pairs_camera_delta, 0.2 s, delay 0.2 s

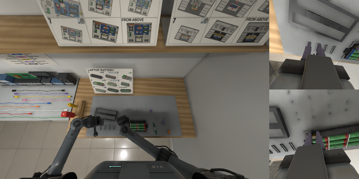R -89 306 858, 0 36 93, 100 0 0, 16. L -305 302 819, 0 36 93, 100 0 0, 22. Base. Head 0 69. Camera 947, 0 -36 -93

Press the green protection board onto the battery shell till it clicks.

R: position x=+0 y=+0 z=+0 grip=+22 | base forward=+0 left=+0 turn_left=+0.0 | head pan=-0.1 tilt=+0.0
